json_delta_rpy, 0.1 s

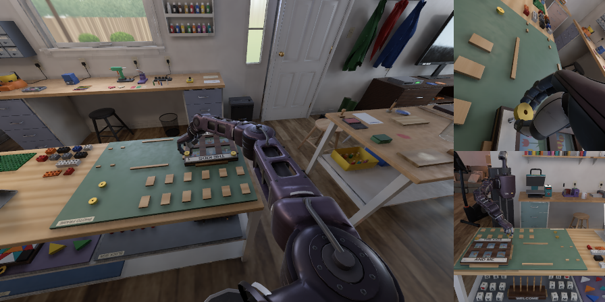R 654 -248 88, 0 0 -100, 81 59 0, 20, tips 13 21 104, 20 54 105, 6 54 105, -8 35 47, -18 35 43. Base. Camera 117 -57 564, 59 -48 -66, -63 -77 0

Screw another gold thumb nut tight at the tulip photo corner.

{"arm": {"grip": 0.07}}
